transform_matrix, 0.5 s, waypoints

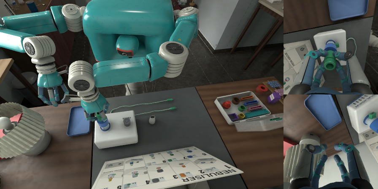R 437 -260 217, 42 2 -91, 82 43 39, 29, tips 0 -21 123, 22 0 123, 0 21 123, -22 0 123. L 473 -76 193, 2 2 -100, -66 -75 -3, 22, tips 0 16 122, 18 0 122, 0 -20 123, -18 0 122. Base. Camera 738 112 696, -60 -4 -80, -8 100 0
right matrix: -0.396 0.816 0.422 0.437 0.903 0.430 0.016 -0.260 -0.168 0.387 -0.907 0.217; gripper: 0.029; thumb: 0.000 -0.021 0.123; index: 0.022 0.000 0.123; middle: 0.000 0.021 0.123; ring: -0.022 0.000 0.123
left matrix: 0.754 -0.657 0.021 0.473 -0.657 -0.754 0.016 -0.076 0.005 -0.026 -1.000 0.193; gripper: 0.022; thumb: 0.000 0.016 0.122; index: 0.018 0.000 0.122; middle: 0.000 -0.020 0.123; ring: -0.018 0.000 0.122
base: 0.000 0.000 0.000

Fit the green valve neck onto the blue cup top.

right gripper: 0.030; thumb: 0.000 -0.022 0.123; index: 0.021 0.000 0.123; ring: -0.021 0.000 0.123
left matrix: 0.754 -0.657 0.021 0.472 -0.657 -0.753 0.015 -0.076 0.006 -0.025 -1.000 0.177; gripper: 0.008; thumb: 0.000 -0.013 0.101; index: -0.021 -0.003 0.088; middle: 0.000 0.022 0.086; ring: 0.020 -0.003 0.089
